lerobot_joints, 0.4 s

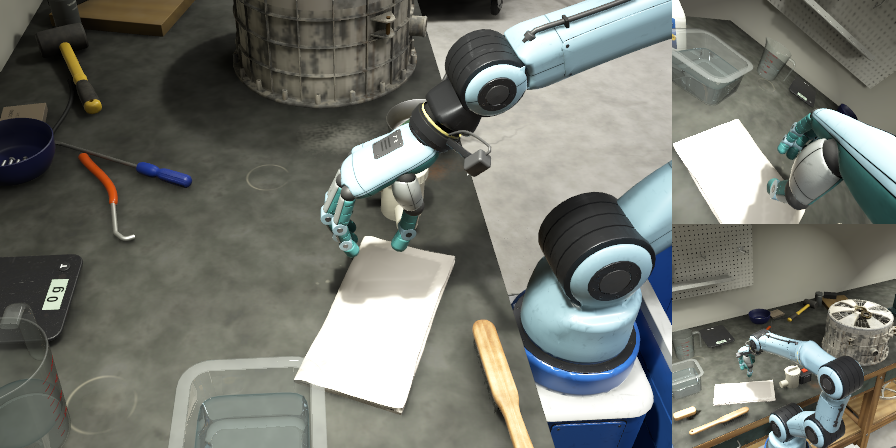R joints -6 -53 35 126 -6 35 10, 565 39 128, 0 0 -100, 100 0 0, 42, tips 18 26 148, 25 85 149, 4 86 149, -15 86 145, -33 88 130. Camera 641 765 781, -3 -76 -65, -100 5 -1
{"j1.pos": -6.0, "j2.pos": -53.0, "j3.pos": 35.0, "j4.pos": 126.1, "j5.pos": -6.0, "j6.pos": 35.3, "j7.pos": 9.8, "grip.pos": 37, "thumb_x.pos": 18.3, "thumb_y.pos": 25.8, "thumb_z.pos": 147.8, "index_x.pos": 25.1, "index_y.pos": 85.1, "index_z.pos": 148.7, "middle_x.pos": 4.4, "middle_y.pos": 85.8, "middle_z.pos": 148.7, "ring_x.pos": -15.2, "ring_y.pos": 86.2, "ring_z.pos": 144.6, "little_x.pos": -33.1, "little_y.pos": 88.5, "little_z.pos": 130.3}

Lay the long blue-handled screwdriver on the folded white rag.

{"j1.pos": 15.5, "j2.pos": -44.4, "j3.pos": 42.9, "j4.pos": 114.1, "j5.pos": 28.2, "j6.pos": 37.2, "j7.pos": -46.4, "grip.pos": 37, "thumb_x.pos": 18.2, "thumb_y.pos": 25.9, "thumb_z.pos": 147.8, "index_x.pos": 25.1, "index_y.pos": 85.9, "index_z.pos": 149.4, "middle_x.pos": 4.3, "middle_y.pos": 85.9, "middle_z.pos": 148.6, "ring_x.pos": -14.9, "ring_y.pos": 86.5, "ring_z.pos": 144.6, "little_x.pos": -32.4, "little_y.pos": 87.7, "little_z.pos": 130.3}
